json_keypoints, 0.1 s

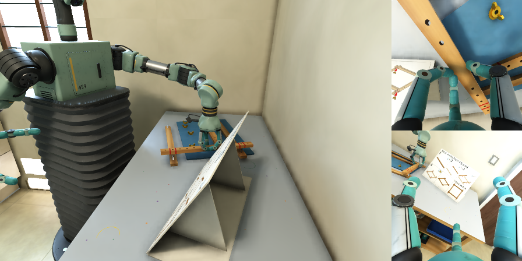R 295 -397 243, 86 50 -7, 50 -86 -4, 142, tips 0 -82 147, 71 41 147, -71 41 147. L 587 133 62, 1 1 -100, -60 80 0, 21, tips 0 28 146, 6 -12 141, -6 -12 141. Base. Camera 893 -623 500, -40 82 -41, 90 44 1
{"right": {"points": [191.9, -457.6, 251.7, 254.3, -327.1, 246.6, 335.9, -467.0, 239.8], "thumb": [0.0, -81.8, 146.7], "index": [70.7, 40.8, 146.7], "middle": [-70.7, 40.8, 146.7]}, "left": {"points": [586.6, 131.4, 182.0, 575.1, 148.8, 62.1, 599.5, 116.3, 62.0], "thumb": [0.0, 28.1, 146.0], "index": [6.4, -11.9, 140.8], "middle": [-6.4, -11.8, 140.6]}, "base": [0.0, 0.0, 0.000]}

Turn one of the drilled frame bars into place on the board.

{"right": {"points": [191.8, -457.5, 251.6, 254.2, -326.9, 246.5, 335.8, -466.8, 239.9]}, "left": {"points": [589.1, 131.3, 174.7, 582.5, 142.8, 54.8, 598.0, 122.2, 54.7], "thumb": [0.0, 2.0, 133.8], "index": [-3.6, 4.0, 130.8], "middle": [3.7, 4.1, 130.6]}}
